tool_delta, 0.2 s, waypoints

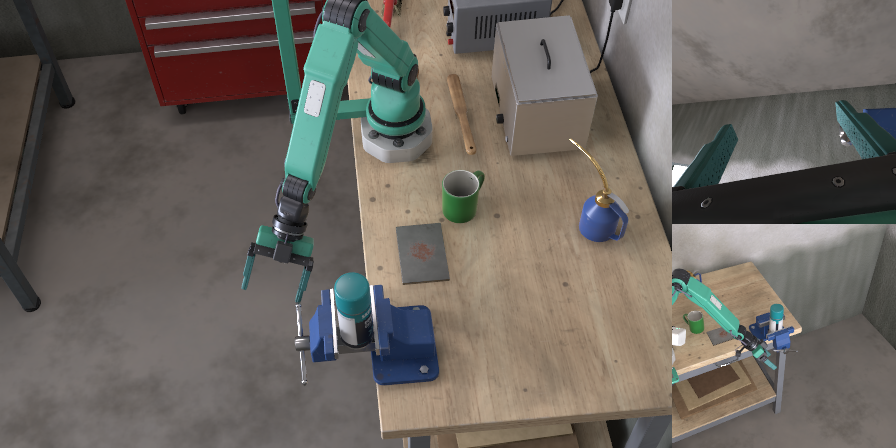R -239 1479 964, -32 76 -56, 95 29 -15, 100. Camera 1564, -6 80 60, 100 7 0

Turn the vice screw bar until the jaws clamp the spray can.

R498506526500499500500
